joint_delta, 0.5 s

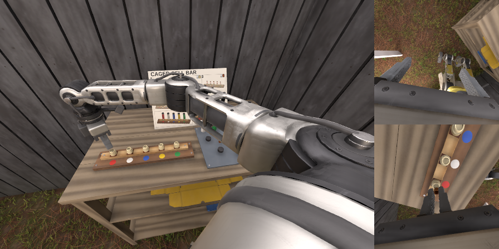R joints 87 13 -88 62 -93 90 -39, 548 -69 81, -1 0 -100, -100 3 1, 11. L joints -4 127 25 107 131 -95 29, 340 331 318, 0 0 -100, 0 -100 0, 110. Torso joints 410. Base. Head -44 38. Camera 102 -60 438, 57 -54 -62, -69 -72 0

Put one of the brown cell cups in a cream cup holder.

R492501496498494489497497 L499500500500500500500500 B500500500 E501500
